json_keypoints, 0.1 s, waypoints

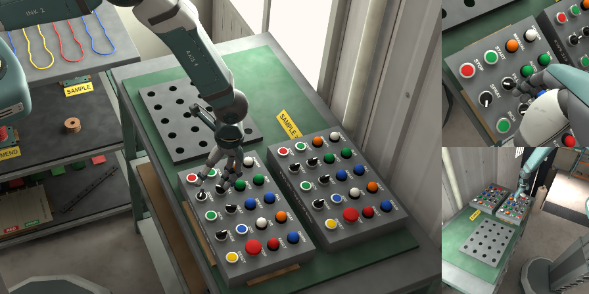R 448 -288 150, -60 -3 -80, 80 4 -60, 79, tips 15 0 125, 21 94 126, 4 94 125. Camera -113 -1072 1276, 41 56 -72, 82 -58 2
{"arm": {"points": [519.8, -283.8, 245.5, 408.2, -290.1, 179.3, 487.5, -285.8, 119.7], "thumb": [14.9, -0.2, 124.8], "index": [21.2, 94.0, 125.7], "middle": [4.0, 94.3, 125.3]}}

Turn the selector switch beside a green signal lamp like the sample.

{"arm": {"points": [525.6, -262.9, 245.5, 417.2, -291.4, 179.6, 494.7, -271.2, 119.4], "thumb": [14.8, -0.2, 124.8], "index": [21.1, 94.5, 125.5]}}
